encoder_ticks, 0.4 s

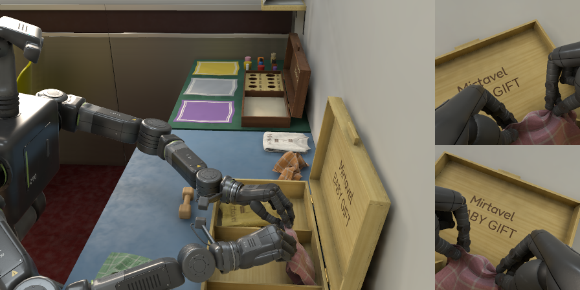R joints 69 39 -55 73 -148 10 -137, 770 -209 912, 69 38 -62, 64 7 76, 0, tips 19 36 125, 24 48 125, 6 42 123, -10 43 56, -22 42 51. L joints 85 1 -82 55 -17 -33 102, 769 -119 913, 69 -38 -62, -64 8 -76, 0, tips 16 -37 125, 23 -51 126, 6 -50 126, -10 -43 56, -22 -42 51. Torso joints 181. Base. Camera 680 -944 1561, -8 88 -47, 100 8 -1
2832,2491,1427,2882,362,2160,484,0,19,36,125,24,48,125,6,42,123,-10,43,56,-22,42,51,3011,2058,1114,2676,1857,1669,3213,0,16,-37,125,23,-51,126,6,-50,126,-10,-43,56,-22,-42,51,181,0,0,2048

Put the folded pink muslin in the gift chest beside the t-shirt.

2800,2534,1448,2975,360,2221,505,0,20,69,109,19,33,118,4,31,116,-10,42,56,-21,41,51,3011,2098,1106,2788,1935,1596,3157,0,20,-70,108,19,-34,118,4,-33,115,-10,-42,56,-21,-42,51,181,0,0,2048
